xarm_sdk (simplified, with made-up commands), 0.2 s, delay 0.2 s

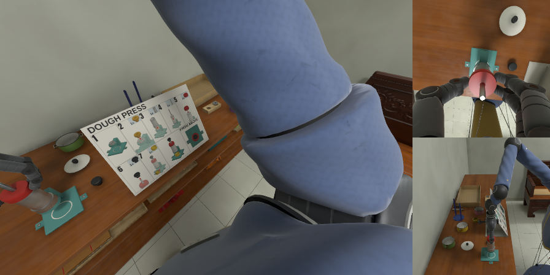R 528 325 980, 0 0 -100, 31 -95 0, 49, tips 0 -35 176, 15 36 178, -15 37 178. Base. Camera 124 -42 1352, 58 -36 -73, -52 -85 0
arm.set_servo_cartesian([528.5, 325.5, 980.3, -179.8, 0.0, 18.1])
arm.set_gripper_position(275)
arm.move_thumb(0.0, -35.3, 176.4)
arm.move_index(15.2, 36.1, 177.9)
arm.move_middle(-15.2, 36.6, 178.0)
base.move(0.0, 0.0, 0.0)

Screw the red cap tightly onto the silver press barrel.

arm.set_servo_cartesian([529.8, 325.6, 980.4, -179.8, 0.1, -29.2])
arm.set_gripper_position(192)
arm.move_thumb(0.0, -20.3, 172.5)
arm.move_index(15.2, 24.1, 175.8)
arm.move_middle(-15.2, 22.9, 175.0)
